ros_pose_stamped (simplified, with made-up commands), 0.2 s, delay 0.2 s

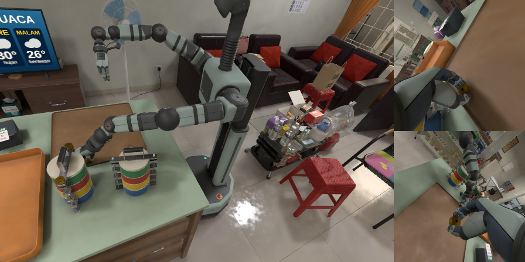R 610 -168 259, -1 3 -100, -3 100 3, 19, tips 13 23 104, 20 55 105, 5 54 105, -9 36 47. L 713 169 18, 1 0 -100, -100 8 -1, 18, tips 13 -24 104, 20 -55 105, 5 -54 105, -8 -36 47. Base. Camera 484 832 810, -29 -68 -67, -96 25 15
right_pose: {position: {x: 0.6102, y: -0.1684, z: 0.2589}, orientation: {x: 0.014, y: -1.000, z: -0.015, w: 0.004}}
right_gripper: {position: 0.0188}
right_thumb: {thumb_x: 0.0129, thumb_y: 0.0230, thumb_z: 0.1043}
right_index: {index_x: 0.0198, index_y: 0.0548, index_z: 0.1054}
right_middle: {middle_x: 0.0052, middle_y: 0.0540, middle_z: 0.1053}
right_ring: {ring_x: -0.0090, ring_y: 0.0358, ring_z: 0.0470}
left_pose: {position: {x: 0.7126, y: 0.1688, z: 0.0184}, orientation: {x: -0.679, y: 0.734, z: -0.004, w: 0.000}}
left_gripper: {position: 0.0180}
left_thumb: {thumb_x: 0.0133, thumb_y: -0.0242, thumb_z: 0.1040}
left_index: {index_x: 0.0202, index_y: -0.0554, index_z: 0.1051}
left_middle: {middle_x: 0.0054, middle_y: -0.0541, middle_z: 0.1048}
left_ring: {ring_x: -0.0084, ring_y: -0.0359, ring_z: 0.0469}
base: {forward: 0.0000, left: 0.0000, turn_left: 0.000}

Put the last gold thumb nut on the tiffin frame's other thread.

right_pose: {position: {x: 0.6063, y: -0.1656, z: 0.2683}, orientation: {x: 0.047, y: -0.999, z: 0.002, w: 0.004}}
right_gripper: {position: 0.0038}
right_thumb: {thumb_x: 0.0138, thumb_y: 0.0311, thumb_z: 0.1023}
right_index: {index_x: 0.0191, index_y: 0.0499, index_z: 0.1041}
right_middle: {middle_x: 0.0051, middle_y: 0.0509, middle_z: 0.1042}
right_ring: {ring_x: -0.0091, ring_y: 0.0358, ring_z: 0.0469}
left_pose: {position: {x: 0.7124, y: 0.1685, z: 0.0183}, orientation: {x: -0.679, y: 0.734, z: -0.003, w: 0.001}}
left_gripper: {position: 0.0027}
left_thumb: {thumb_x: 0.0148, thumb_y: -0.0354, thumb_z: 0.1009}
left_index: {index_x: 0.0190, index_y: -0.0475, index_z: 0.1030}
left_middle: {middle_x: 0.0053, middle_y: -0.0501, middle_z: 0.1034}
left_ring: {ring_x: -0.0084, ring_y: -0.0360, ring_z: 0.0468}
